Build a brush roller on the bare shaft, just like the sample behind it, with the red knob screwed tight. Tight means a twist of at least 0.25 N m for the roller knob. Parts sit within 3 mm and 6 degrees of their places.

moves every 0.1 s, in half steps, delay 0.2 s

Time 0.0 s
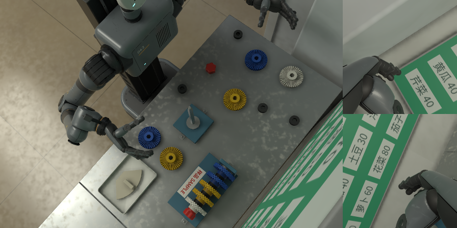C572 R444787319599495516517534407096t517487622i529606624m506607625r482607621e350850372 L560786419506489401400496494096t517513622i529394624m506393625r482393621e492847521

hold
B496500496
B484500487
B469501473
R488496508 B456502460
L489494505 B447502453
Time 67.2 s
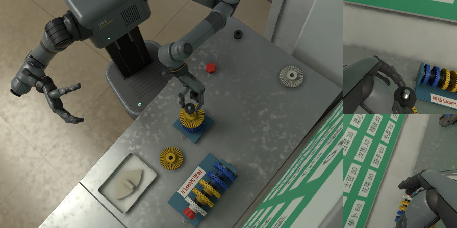C572 R383787351599495490492534406096t517487622i529606624m506607625r482607621e305850427 L481827358481574436402492519024t518483623i526430625m506455563r486457556e517815461

L500574503i499507498
L500572503t500492499i499509498
L499554502t500490499i499511498
L499530502t500488498i499512497
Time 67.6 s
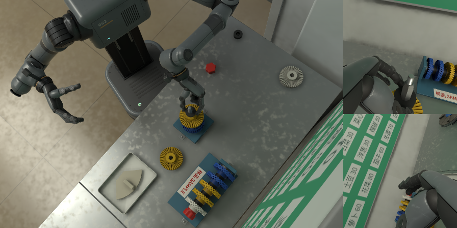C572 R383787351599495490492534406096t517487622i529606623m506607625r482607621e305850427 L481841358481575436402492519024t518483623i526430625m506455563r486457556e517820464

L499512502t501487498i499514496
Lt501485498i499515496
hold
hold
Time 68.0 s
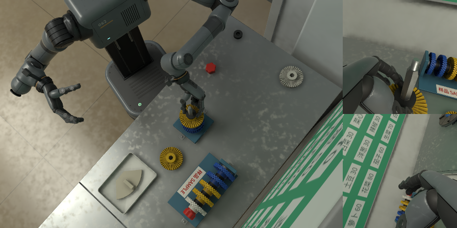C572 R383787351599495490492534406096t517487622i529606624m506607625r482607621e305850427 L481845358481574436402491519023t518482624i526430625m506455563r486457556e516821465

Rm500499500
Rm500485500r501492501
Rm500453486r503463497
Ri500499500m500445466r505438472
Rm500458454r504447451
Rm500482465r502473455
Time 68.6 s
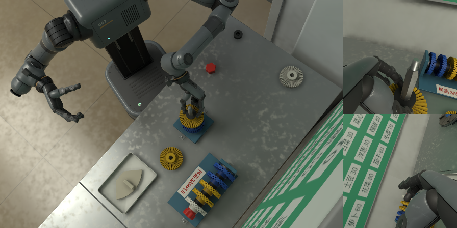C572 R383787351599495490492534406080t517487622i529605624m506562611r486567616e305850427 L481845358481574436402491519023t518482624i526430625m506455563r486457556e516821465

Rr500494476
hold
Rm500499498r500500494
R507508495500498503500t500505502i499490502m500500499 Lt500493499i499508498
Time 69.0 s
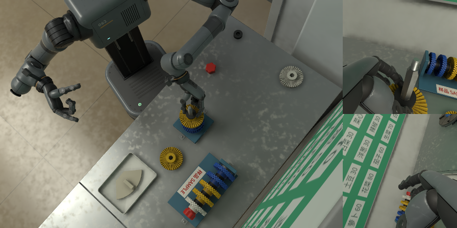C572 R383787351599495490492534406071t517487622i529605624m506544576r487540571e305850427 L481845358481574436402491519023t518482624i526430625m506455563r486457556e516821465

R519526487498496509500t500511502i498484502 L499504502t500501500i500501500
R537544476495494514500i499485501 Li500499500
R550562467493492520500t500510500i499489499 L496502502t500502500i500499500
R558572461493490523500t500511500i500497500 L496494502t500502500i500499500
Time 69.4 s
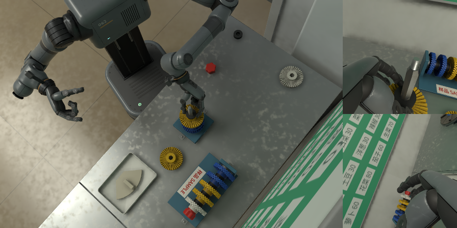C572 R389794347600503494493531405053t517497624i527589625m506544575r487540567e305850425 L480845358481575436402492519025t518483624i526428625m506455563r486457556e516821465

R560576459492488525500t500511500i500495500 L497484503t500503500i500498500
R560576459492488525500t500503500i500494500 L504472520t500508500i501491500m500501504r500501504
R560576462493490526500t500510500i499484498m500500498r500500498 L513458543t499506500i501489499m500502507r500501505
R561576463493490526500t500502500i500499500m500499500r500500501 L523452568m500502507r500501505e523478562
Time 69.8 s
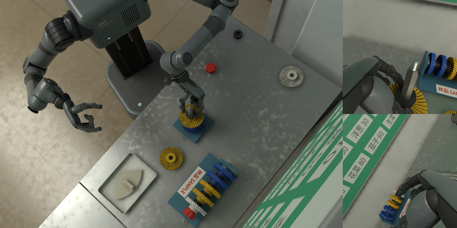C572 R400809340598518501497525403040t517507624i527583625m506544575r487540567e305848416 L480842359481575436402491519031t518487624i526424625m506455564r486458557e517820466

R563576462492490525500t500508500i500495500m500500499r500500499 L528452583i500498500m500500506r500501505
R561574460492490525500t500499500i501507501m500500501r500500501e520492438 L530452587m500499505r500501505
R561576460492490527500e527494436 L530448587r500501504
R562576459490490526500 L528446586
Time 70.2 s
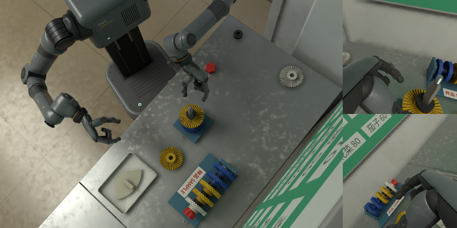C572 R413826332593536508501519402031t517513624i526577625m506544574r487540566e307845404 L486831376481574436402492519038t517491624i527416625m506457573r487459564e522813482

R562576459492490525500 L528446586t500499500r500500501
R563576462492490525500 L525454575r500500501
R564576460493490526500e551500441 L519464557
R562576459493490526500e559504445 L511478533
